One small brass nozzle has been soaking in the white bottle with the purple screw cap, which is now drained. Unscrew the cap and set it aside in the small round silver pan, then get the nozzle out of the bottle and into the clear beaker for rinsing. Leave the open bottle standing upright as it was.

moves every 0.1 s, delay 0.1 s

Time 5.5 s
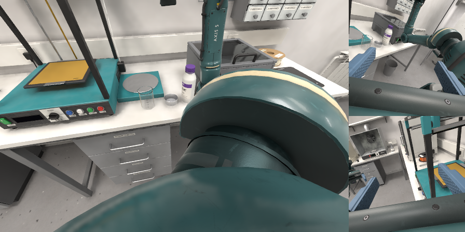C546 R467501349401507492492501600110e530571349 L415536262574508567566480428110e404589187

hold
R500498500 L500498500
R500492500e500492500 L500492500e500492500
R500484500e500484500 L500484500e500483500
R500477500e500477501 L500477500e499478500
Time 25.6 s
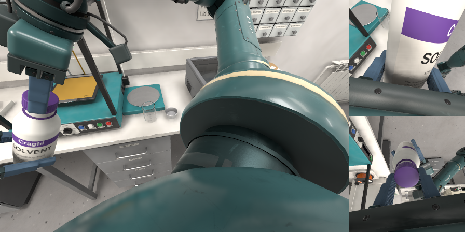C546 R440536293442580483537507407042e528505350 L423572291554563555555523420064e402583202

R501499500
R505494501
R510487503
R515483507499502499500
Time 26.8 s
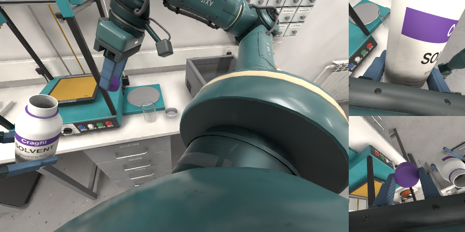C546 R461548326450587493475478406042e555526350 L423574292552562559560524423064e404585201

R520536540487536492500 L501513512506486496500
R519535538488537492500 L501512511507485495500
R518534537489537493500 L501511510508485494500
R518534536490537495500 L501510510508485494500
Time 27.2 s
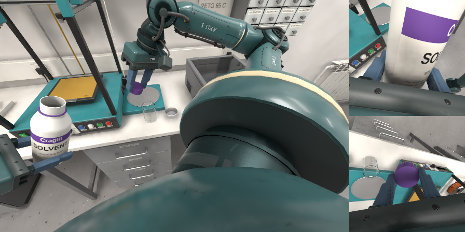C546 R470564343459591501427468440042e564535347 L424580297541551575577526441064e411594196

R519535536491538496500 L500510510508485494500
R520535536492538497500e511517492 L500509510508486494500e513510494
R520535536492538497500e510516493 L501510509508486494500e530521493
R520536536493538498500e508513493 L500511509509486493500
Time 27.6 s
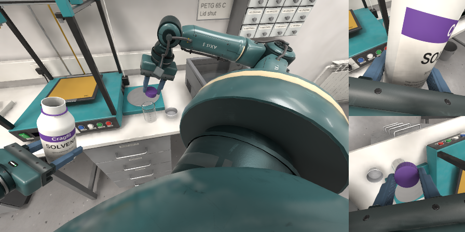C546 R479580358467594510405468495042e569542343 L424584302527539588589524462064e421603191

R522538537494538499500e507513493 L501510509509487493500
R522541537495538500500e507513493 L501510508508489494500
R522543537496537501500 L501510508507491495500
R520546533497534501500 L501509507506493496500
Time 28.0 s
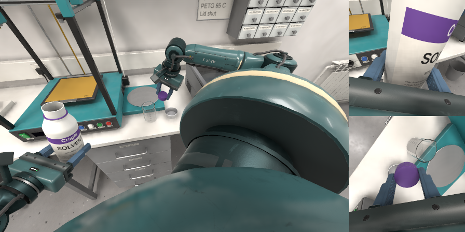C546 R488598374476595518418470549042e572548340 L425589306514525596596519481064e435610190

R517547527497529501500e499504500 L501508505504495497500
R512543520499523501500 L500505503502497498500
R507537513500517501500
R503529506500510501500
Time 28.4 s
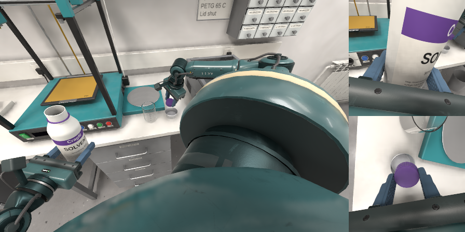C546 R494617383483596523441471576042e570547341 L425591307510521597598516486064e439612189

R501521502500505501500
R500512501
R500504500
hold
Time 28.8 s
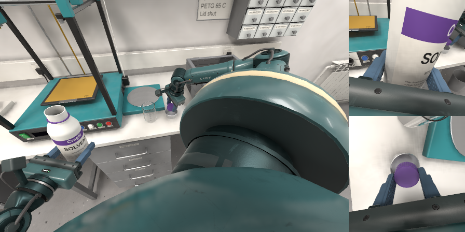C546 R495623384483596524445471578042e569545343 L425591307510521597598516486064e439611189

hold
R499508506
R498517511
R499522511
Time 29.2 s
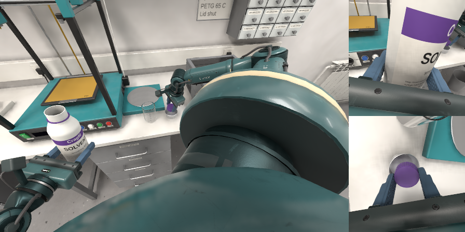C546 R494626386483596524445471578042e567543344 L425591307510521597598517486064e439611189

R500522507
R500518503
R500514500e480488508
R500507500e490494504
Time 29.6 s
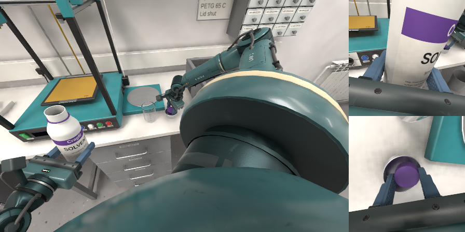C546 R494635388483596523445471578042e555533351 L425591307510521597598516486064e439611189

hold
hold
hold
R500500499500500500514
